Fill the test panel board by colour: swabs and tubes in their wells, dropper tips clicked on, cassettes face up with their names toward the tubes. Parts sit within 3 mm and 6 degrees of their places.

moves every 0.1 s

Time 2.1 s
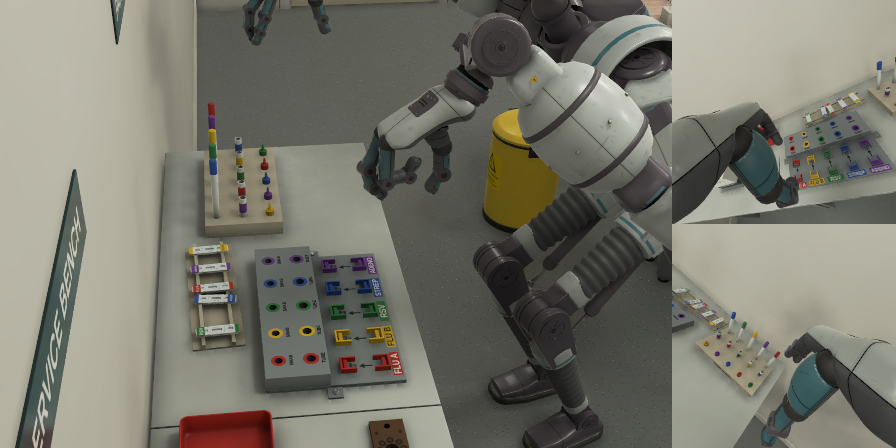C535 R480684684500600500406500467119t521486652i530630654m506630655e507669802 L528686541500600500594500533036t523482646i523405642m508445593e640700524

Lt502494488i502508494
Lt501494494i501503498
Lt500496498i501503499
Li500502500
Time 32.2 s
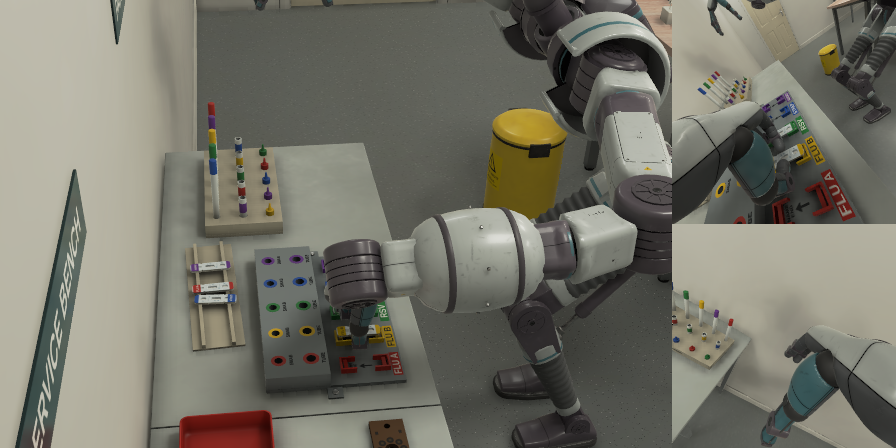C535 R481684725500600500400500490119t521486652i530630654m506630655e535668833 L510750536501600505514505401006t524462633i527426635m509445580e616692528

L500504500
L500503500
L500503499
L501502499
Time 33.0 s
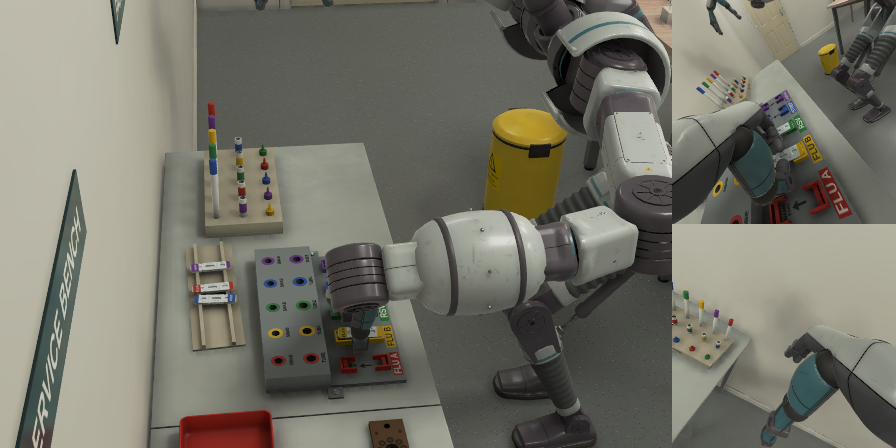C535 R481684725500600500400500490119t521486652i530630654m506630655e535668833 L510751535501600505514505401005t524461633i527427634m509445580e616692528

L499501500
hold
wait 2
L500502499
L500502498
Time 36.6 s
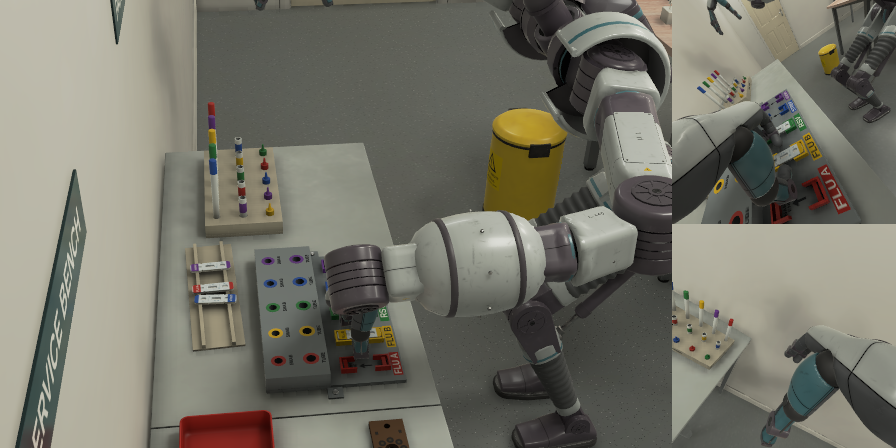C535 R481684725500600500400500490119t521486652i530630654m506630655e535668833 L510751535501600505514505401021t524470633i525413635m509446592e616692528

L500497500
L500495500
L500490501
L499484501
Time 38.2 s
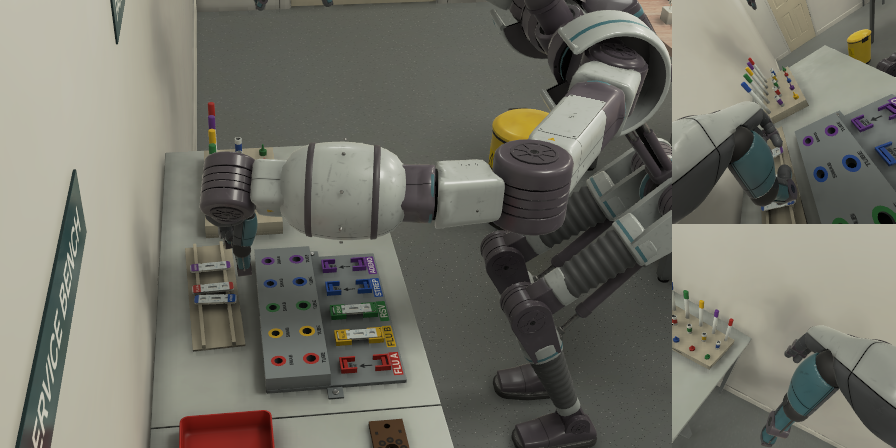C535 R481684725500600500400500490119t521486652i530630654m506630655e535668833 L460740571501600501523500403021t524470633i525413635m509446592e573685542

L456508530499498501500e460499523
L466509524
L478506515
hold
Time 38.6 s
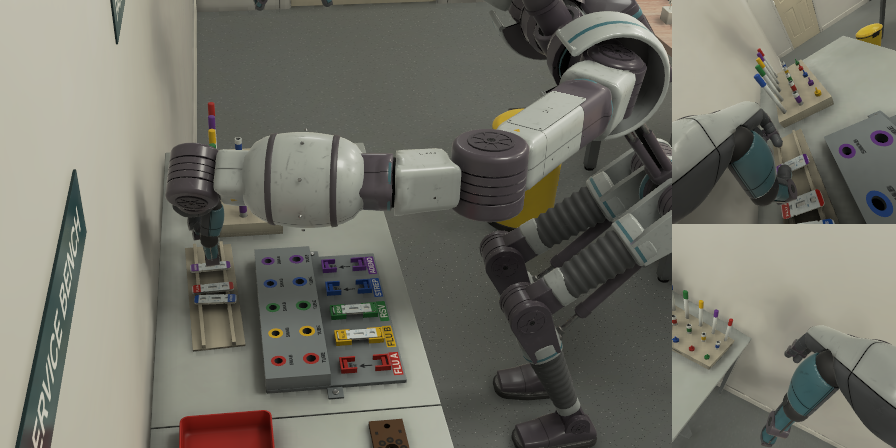C535 R481684725500600500400500490119t521486652i530630654m506630655e535668833 L447742581501600500524500403021t524470633i525413635m509446592e560685550

L498501501500499501500
hold
hold
L499509500t500497500i500504500
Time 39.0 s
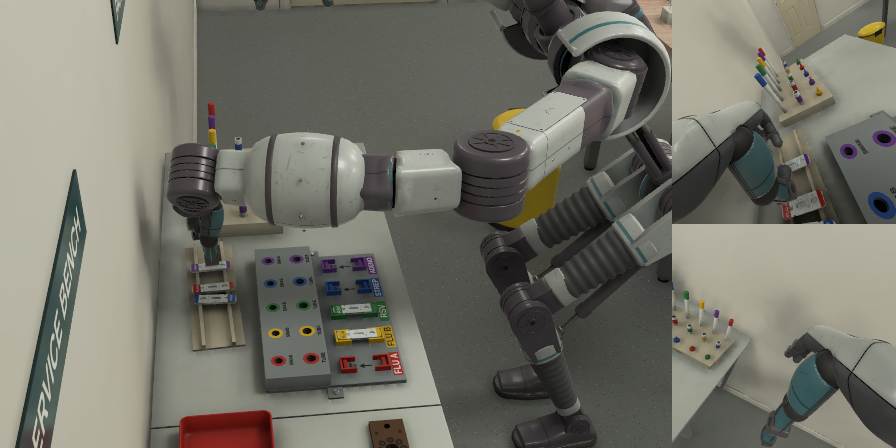C535 R481684725500600500400500490119t521486652i530630654m506630655e535668833 L447743581500600500525500403020t524470633i525414635m509446592e560686550

L498518500t500495500i500505500
L498523499i500505500
L499521499i500505500e501507500
L500514499t500498500i500505500e500502500
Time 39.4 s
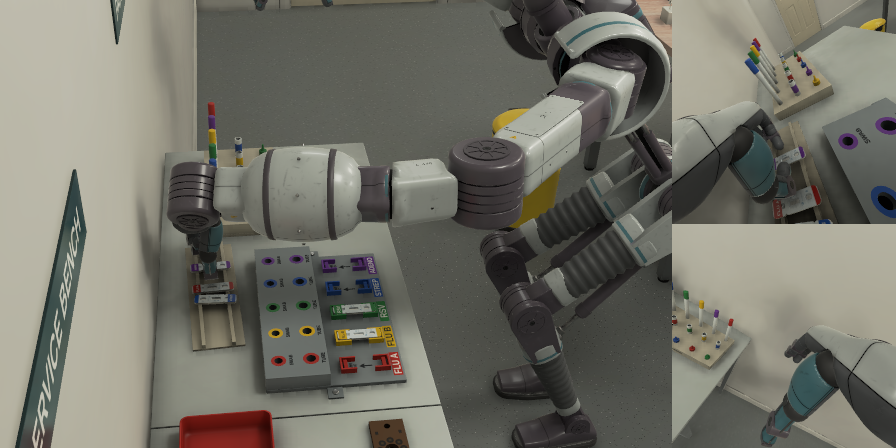C535 R481684725500600500400500490119t521486652i530630654m506630655e535668833 L446751580500600500525500403012t524465633i526420635m509446592e559689551

L500508500t500498500i501505500
Lt500497500i501505500
Lt500497500i501505500
Lt500497500i500505500
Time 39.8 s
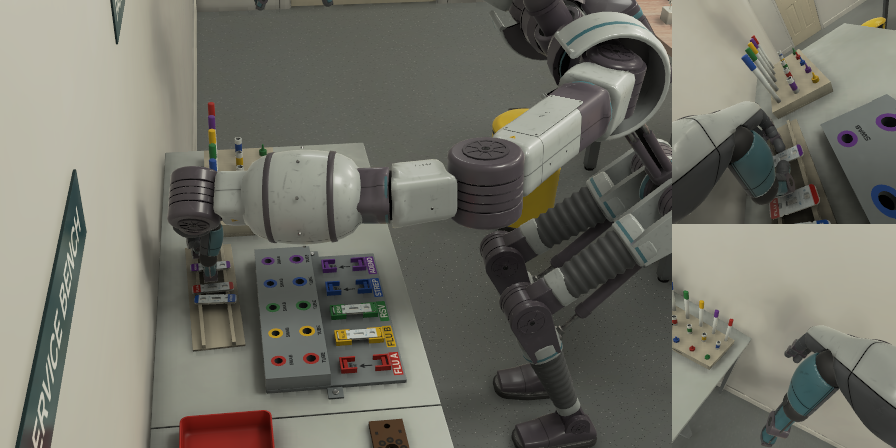C535 R481684725500600500400500490119t521486652i530630654m506630655e535668833 L446752581500600500525500403007t524463633i527426636m509446592e559689551

Lt500501500i500501500
Lt500499498i500502498m500500499
Lt501498498m500501496
Lt501495499i501504499
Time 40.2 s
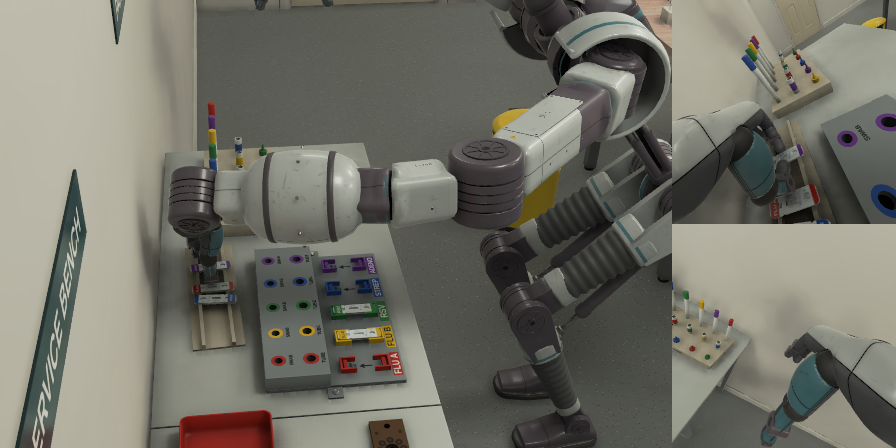C535 R481684725500600500400500490119t521486652i530630654m506630655e535668833 L446752580500600500525500403006t524463632i527427635m509446590e559689551

Li501504499m500500496
L500500500i501505498m500500496
L500496500m500500496
L502488500m500500496
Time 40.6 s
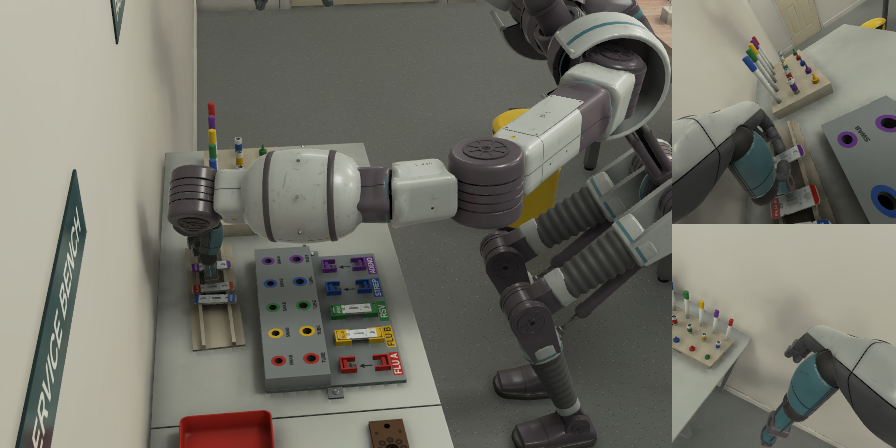C535 R481684725500600500400500490119t521486652i530630654m506630655e535669833 L446751580500600500525500403006t524463634i527427635m509446585e559689551

L507474500
L516463501t500495498m500500496
L531464502500502501500e530484482
L545475503e541489476
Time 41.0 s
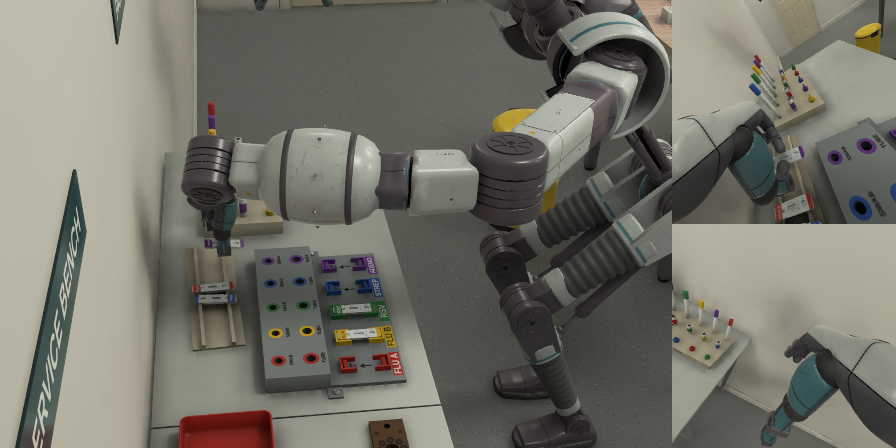C535 R481684725500600500400500490119t521486652i530630654m506630655e535669833 L455738581499600500524500403006t524463634i527427635m509446581e566684546

L553487503501502500500m500499498e549496474
L556496503501503499500e550502476
L557501502501503499500e548506479
L556502503501503499500e549506481
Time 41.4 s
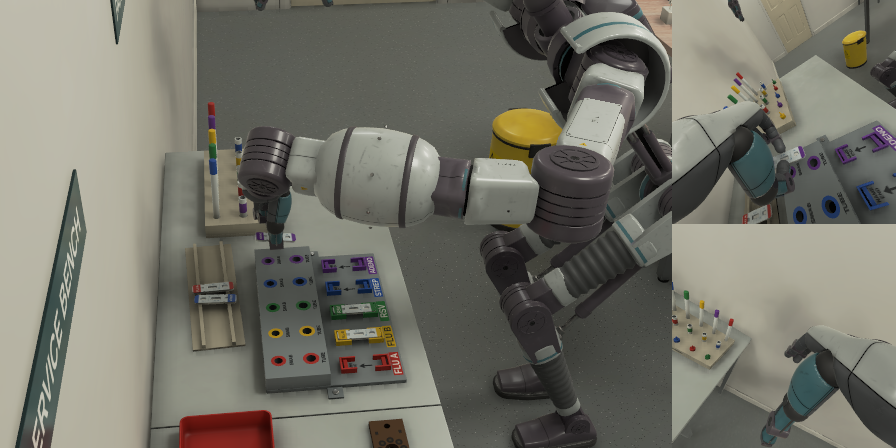C535 R481684725500600500400500490119t521486652i530630654m506630655e535669833 L478736581499600500521500402006t524463634i527427635m509445579e586684536

L556502503501502499500e549507484
L556506503501502499500e549509486
L551515503501502499500e545510489
L543526502501502499500
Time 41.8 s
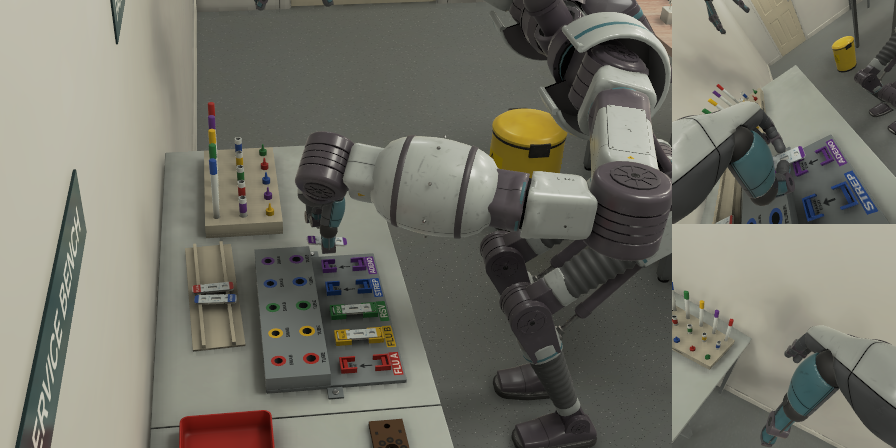C535 R481683725500600500400500490119t521486652i530630654m506630655e535669833 L500740582499600500518500402006t524463634i527427635m509445579e606687529

L527529501501502499500
L513525501
L503515501
hold
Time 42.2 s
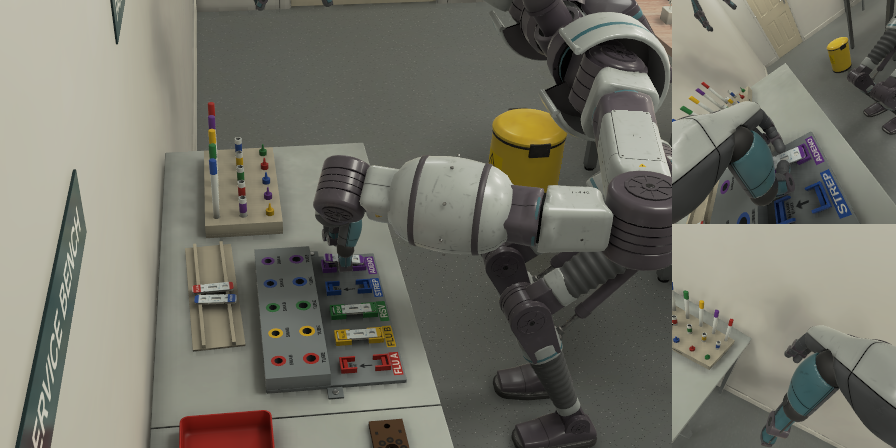C535 R481684725500600500400500490119t521486652i530630654m506630655e535669833 L505749583499600501517501401006t524463634i527427635m509445579e613691528

hold
hold
L499501501498499495500
L498502503496499492500
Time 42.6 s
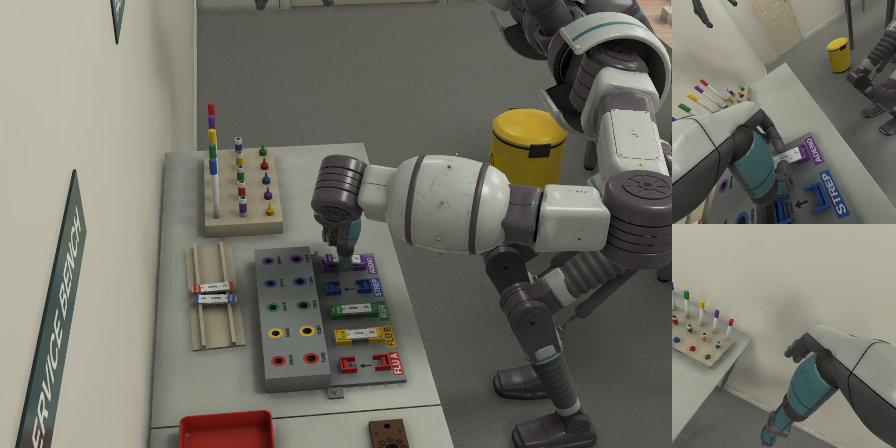C535 R481683725500600500400500490119t521486652i530630654m506630655e535669833 L505749583503600499517498402006t524463634i527427635m509445579e612690528

L497503504496499493500
L499503502498499496500
L500503500
L501504499
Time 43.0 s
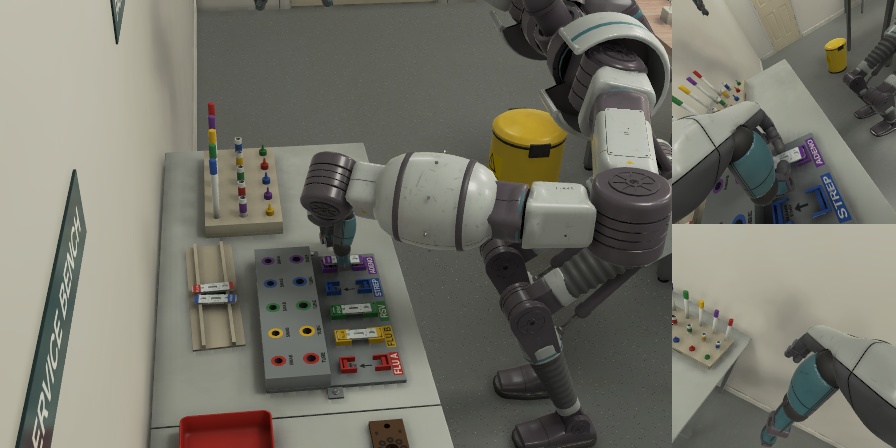C535 R481684725500600500400500490119t521486652i530630654m506630655e535669833 L505750583509600496518495402006t524463634i527427635m509445579e608690529

L500504500
L500503500
L500502500i500503499m500499500
L501501499
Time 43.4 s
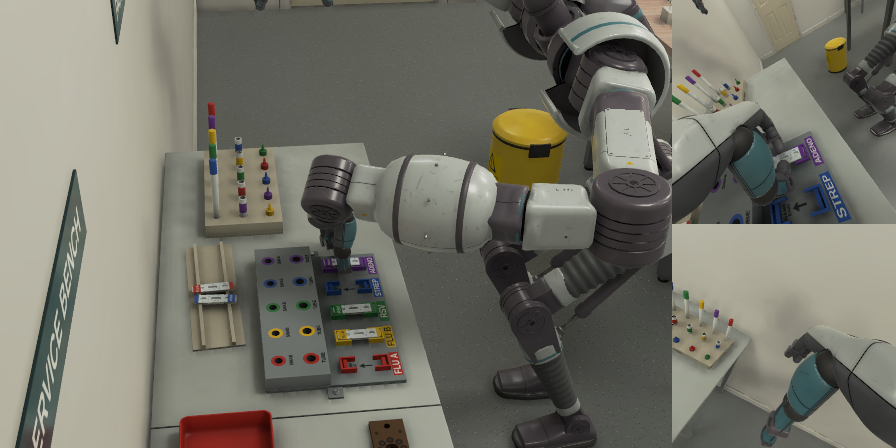C535 R481684725500600500400500490119t521486652i530630654m506630655e535669833 L505751583508600496518495402006t524463634i527427636m509444579e608690529

L502501498
hold
hold
L499500500
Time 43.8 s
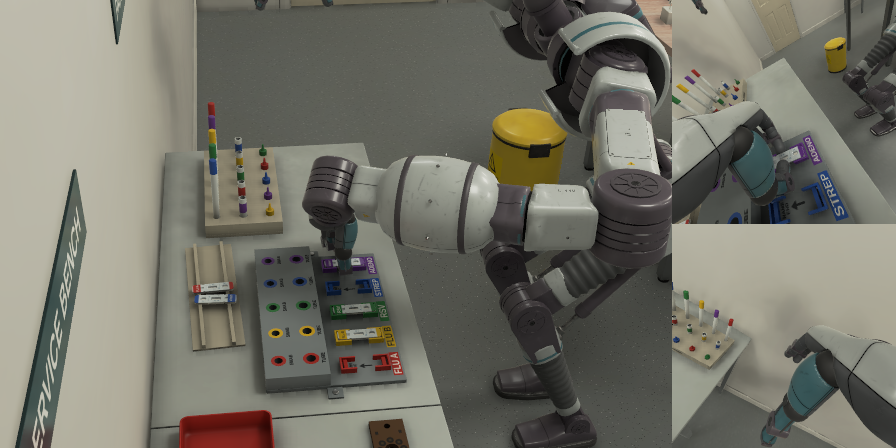C535 R481684725500600500400500490119t521486652i530630654m506630655e535669833 L506751583508600496518495402006t524462634i527427636m509444579e608690529

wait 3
Lt500498499i500502499
Lt500501500i500501500
Li500499500
Lt500501500
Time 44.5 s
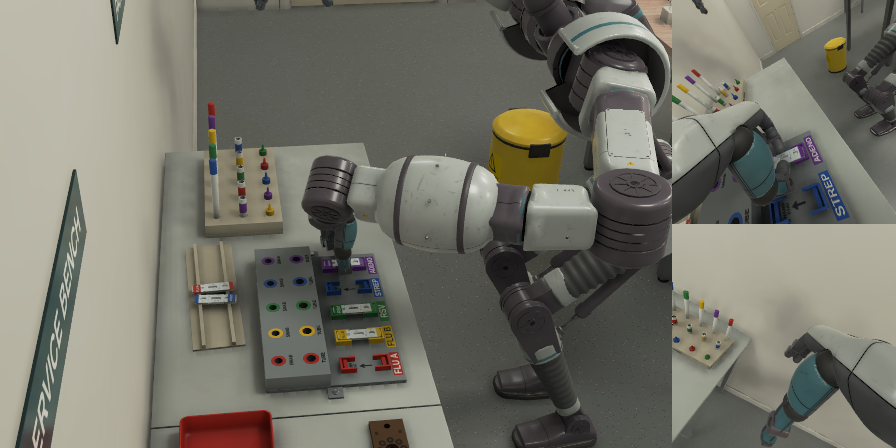C535 R481684725500600500400500490119t521486652i530630654m506630655e535669833 L505751583508600496518495402007t524463633i527427636m509444579e608690529

L500500500t500502500i500498500
Lt500504500i499494500m500501506
Lt500506500i499491500m500500507
Lt500503500i499493499m500500507
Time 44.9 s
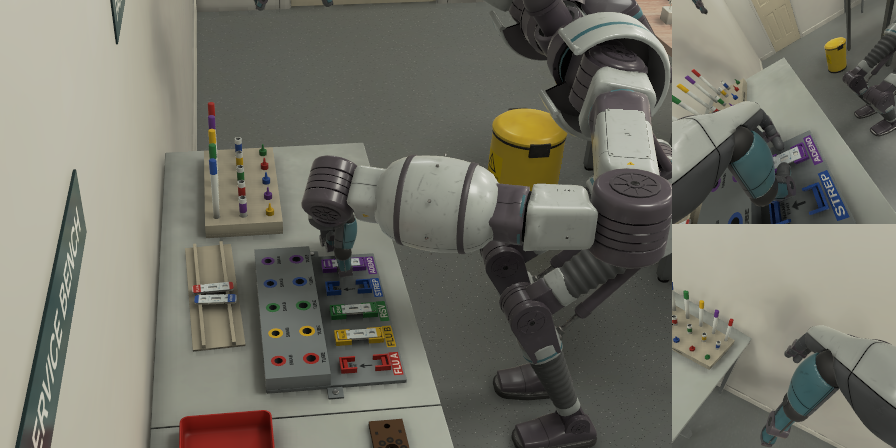C535 R481684725500600500400500490119t521486652i530630654m506630655e535669833 L505751583508600496518495402016t524468633i526419636m509445585e608690529

Lt501500500m500500507
Lt500498500m500501506
Lt500499500m500501505
L500499500
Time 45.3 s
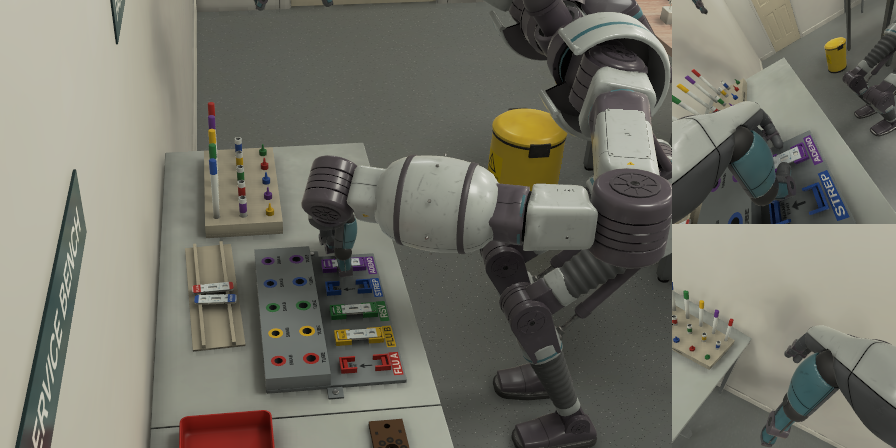C535 R481684725500600500400500490119t521486652i530630654m506630655e535669833 L505751583508600496518495402015t524466633i526417635m509446592e608690529

L500497500
L500495500
L500491500500499500500
L499485500500497500500
